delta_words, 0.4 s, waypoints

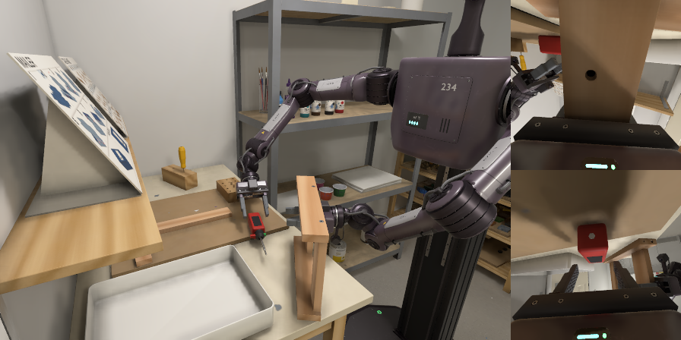R -2 494 870, 14 55 -82, 98 1 18, 66. L 102 445 767, -100 1 5, -5 -1 -100, 59. Base. Camera 574, 0 36 93, 100 1 0

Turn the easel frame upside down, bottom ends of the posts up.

R up 25 tipaway 0 close 40 L right 5 up 68 near 16 tipaway 8 ccw 2 tipright 1 close 10 B500500500
